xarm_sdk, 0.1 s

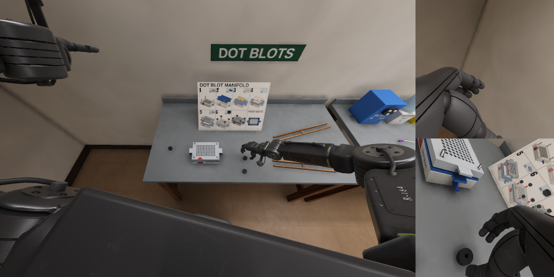R 513 -120 58, 0 0 -100, 62 79 0, 42, tips 13 12 104, 20 67 105, 5 66 105, -8 34 56, -18 33 50. L 425 432 579, 89 9 -45, 12 -99 4, 81, tips 13 10 103, 18 -89 104, 3 -90 105, -11 -90 102, -24 -88 86. Base. Camera 122 16 750, 54 12 -83, 22 -98 0
right.set_servo_cartesian([513.1, -120.4, 57.7, -179.8, 0.0, 142.0])
right.set_gripper_position(440)
right.move_thumb(12.7, 12.3, 104.2)
right.move_index(19.9, 66.8, 105.1)
right.move_middle(4.9, 66.4, 104.7)
right.move_ring(-8.3, 33.7, 55.5)
right.move_little(-17.9, 32.8, 50.2)
left.set_servo_cartesian([424.6, 431.5, 579.1, 174.8, -63.3, 11.8])
left.set_gripper_position(850)
left.move_thumb(12.6, 10.3, 103.3)
left.move_index(17.8, -89.0, 104.3)
left.move_middle(3.3, -89.5, 105.3)
left.move_ring(-10.6, -90.1, 102.1)
left.move_little(-23.6, -87.9, 85.7)
base.move(0.0, 0.0, 0.0)

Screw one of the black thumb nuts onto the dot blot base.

right.set_servo_cartesian([513.6, -120.4, 45.0, -179.8, 0.0, 142.0])
right.set_gripper_position(443)
right.move_thumb(12.8, 12.0, 104.2)
right.move_index(19.9, 67.0, 105.1)
right.move_middle(4.9, 66.6, 104.8)
right.move_ring(-8.3, 33.7, 55.6)
right.move_little(-18.1, 32.8, 49.6)
left.set_servo_cartesian([424.6, 431.8, 579.0, 174.8, -63.3, 11.8])
base.move(0.3, -0.2, 0.0)
